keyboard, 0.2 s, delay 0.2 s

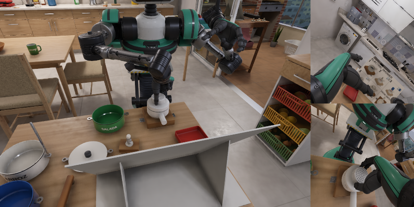R 20 397 589, 0 100 1, 17 -1 99, 49, tips 18 14 125, 25 78 125, 6 79 125, -10 43 56, -22 42 50. L 223 166 580, -52 29 -80, -85 -8 52, 96, tips 15 12 123, 24 -105 124, 6 -106 125, -10 -41 67, -21 -39 60. Base. Camera 508, 1 59 81, 100 -2 0

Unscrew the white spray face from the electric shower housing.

R> q1 x15 thumb -1 -1 0 index -1 -1 -1
